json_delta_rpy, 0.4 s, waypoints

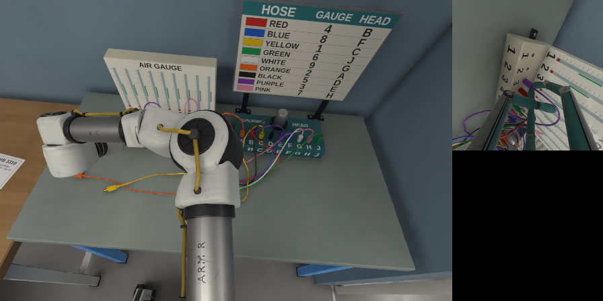R 701 84 69, 79 -24 -56, 53 -17 83, 45, tips 0 53 154, 8 15 202, -7 15 201. Base. Camera 236 -191 692, 54 -1 -84, 7 -100 6

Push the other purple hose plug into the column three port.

{"arm": {"position": {"x": -4.6, "y": 0.9, "z": -17.4}, "rotation": {"roll": 0.1, "pitch": 1.2, "yaw": 0.0}, "grip": 0.19, "thumb": {"thumb_x": 0.0, "thumb_y": 0.1, "thumb_z": -0.1}, "index": {"index_x": -11.0, "index_y": -11.0, "index_z": -4.0}, "middle": {"middle_x": 11.0, "middle_y": -12.0, "middle_z": -4.0}}, "base": {"forward": -0.1, "left": 0.0, "turn_left": 0.0}}
